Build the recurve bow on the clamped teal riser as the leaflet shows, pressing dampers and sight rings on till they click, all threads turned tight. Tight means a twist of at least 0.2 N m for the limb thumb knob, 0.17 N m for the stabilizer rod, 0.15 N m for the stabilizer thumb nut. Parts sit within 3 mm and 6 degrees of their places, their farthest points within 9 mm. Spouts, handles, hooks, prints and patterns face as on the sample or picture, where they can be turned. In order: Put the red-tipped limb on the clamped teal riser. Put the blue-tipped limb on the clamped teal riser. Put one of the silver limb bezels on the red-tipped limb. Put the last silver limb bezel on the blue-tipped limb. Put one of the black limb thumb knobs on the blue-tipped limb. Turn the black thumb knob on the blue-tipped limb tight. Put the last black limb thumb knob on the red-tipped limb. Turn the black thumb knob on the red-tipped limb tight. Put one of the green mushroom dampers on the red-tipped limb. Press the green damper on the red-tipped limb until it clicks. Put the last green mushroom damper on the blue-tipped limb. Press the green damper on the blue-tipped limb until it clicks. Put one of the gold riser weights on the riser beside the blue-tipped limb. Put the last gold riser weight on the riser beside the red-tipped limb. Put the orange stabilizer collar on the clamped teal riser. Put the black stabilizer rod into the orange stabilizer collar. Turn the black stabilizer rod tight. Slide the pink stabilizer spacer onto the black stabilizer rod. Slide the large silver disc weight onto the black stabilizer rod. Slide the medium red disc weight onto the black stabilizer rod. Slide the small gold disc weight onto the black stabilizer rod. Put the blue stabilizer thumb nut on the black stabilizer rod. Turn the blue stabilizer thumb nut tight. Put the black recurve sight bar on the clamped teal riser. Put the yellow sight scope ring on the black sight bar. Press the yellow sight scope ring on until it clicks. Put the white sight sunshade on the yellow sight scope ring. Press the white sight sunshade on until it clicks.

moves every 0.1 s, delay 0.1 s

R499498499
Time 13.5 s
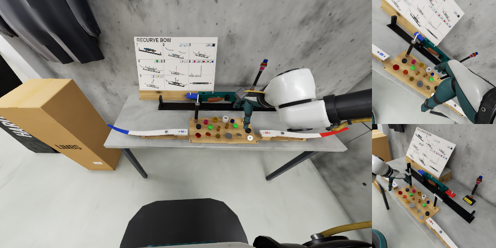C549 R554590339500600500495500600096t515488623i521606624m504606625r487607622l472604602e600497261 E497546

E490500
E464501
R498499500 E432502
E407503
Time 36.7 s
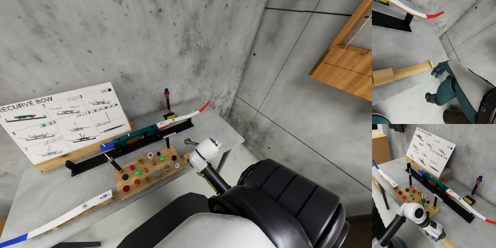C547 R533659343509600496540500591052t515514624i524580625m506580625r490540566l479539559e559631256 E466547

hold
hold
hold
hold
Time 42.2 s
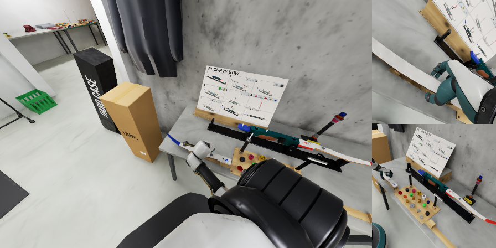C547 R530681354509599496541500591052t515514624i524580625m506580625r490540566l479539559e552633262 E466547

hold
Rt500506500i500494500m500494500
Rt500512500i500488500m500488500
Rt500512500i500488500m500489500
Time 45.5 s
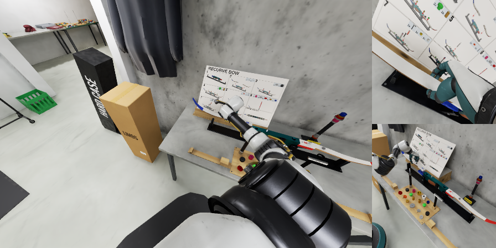C547 R573653409501600499541500591033t515523624i524571625m506571625r490543556l478542551e579603307 E466547

hold
hold
R501497499
R501496498
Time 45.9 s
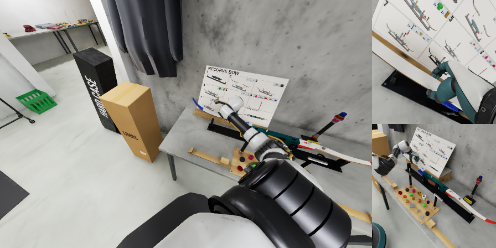C547 R573653409501600499541500591033t515523624i524571625m506571625r490543556l478542551e579603306 E466547

Rt500520495
hold
R499498499
hold
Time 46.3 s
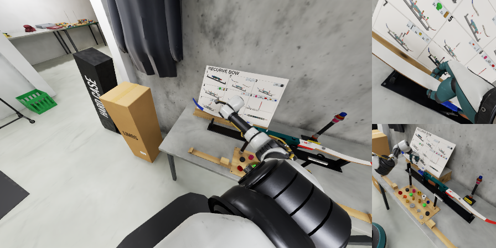C547 R573652409501600499541500591033t514523624i524571625m506571625r490543556l478542551e579603306 E466547

R499500499501501500500
R498502499501501501500
R497504499
R497504499t503521494i499490498
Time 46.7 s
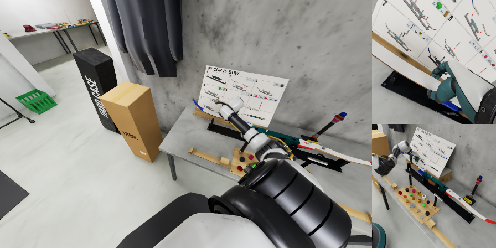C547 R573653409501600500542500591033t514523624i524571625m506571625r490543556l478542551e579604306 E466547

R498503500
R498501500
R497500500
R497499499
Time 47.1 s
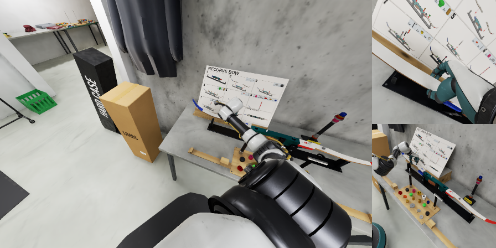C547 R572655409500600500542500591033t515524624i524571625m506571625r490543556l478542551e577605306 E466547

R497500499
R498502499499500498500
R499504500
R499505499499500497500
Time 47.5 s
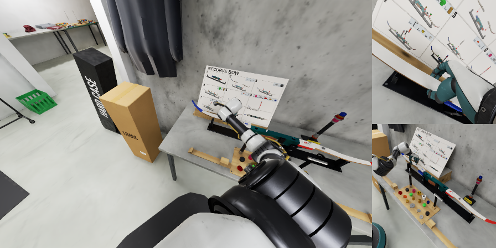C547 R572656409501600499542500591033t514524624i524571625m506571625r490543556l478542551e575606307 E466547

R499503499
hold
R499498499500500500500
hold
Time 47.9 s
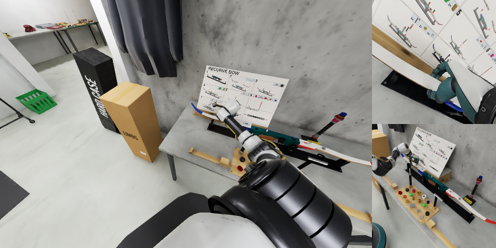C547 R572658409504600498542500591033t514524624i524571625m506571625r490543556l478542551e573608307 E466547

hold
R499502499500500499500
R499506499
R499509499499500499500
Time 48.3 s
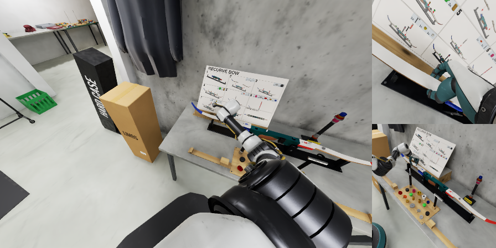C547 R572659409504600498542500591033t514524624i524571625m506571625r490543556l478542551e573608307 E466547

R499509499t502515496i499492498m500492498
R498505499500500499500t501505499i500497499m500497499
Rt500499500i500501500m500501500
Rt500497500i500504500m500503500
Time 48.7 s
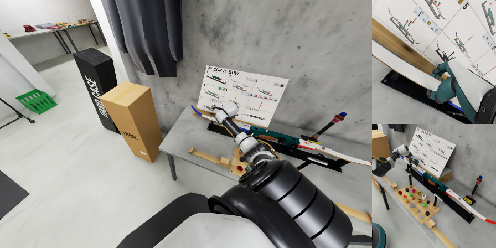C547 R572663409506600497542500591034t514523624i524571625m506571625r490543556l478542551e570610307 E466547

Rt500496500i500505500m500505500
R500498499t501493500i500506500m500507500r500498504l500498504
Rt501495500i500504500m500504500l500499503
Rr500498506l501498505
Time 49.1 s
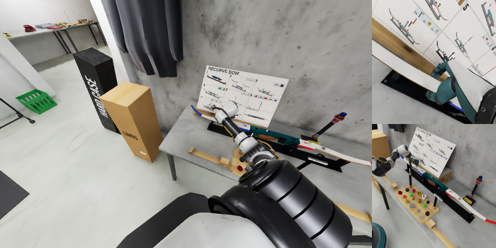C547 R572663409506600497542500591044t514518624i524577625m506577625r490543557l478541552e570610307 E466547

Rl500500503
Rr500500504l500500503
Rr500500502l500500502
Rr500500502
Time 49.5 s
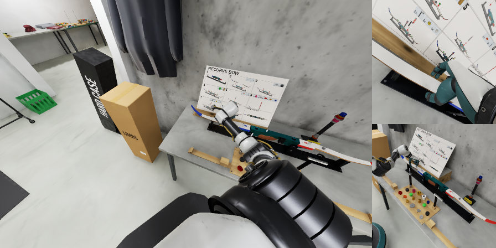C547 R572663409506600497542500591049t515515624i524578625m506579625r490541563l478540557e570610307 E466547

R499498499r500500502l501500501
Rl501500501
R499495499t500503500i500499500m500499500l501499501
R499490499t501512499i500494500m500494499r500500499l500499500
R499483495501502500500t500504500i500498500m500498500r500499500l500499501
R498476487502504501500t501513498i499493499m500493499r500500498l500500499
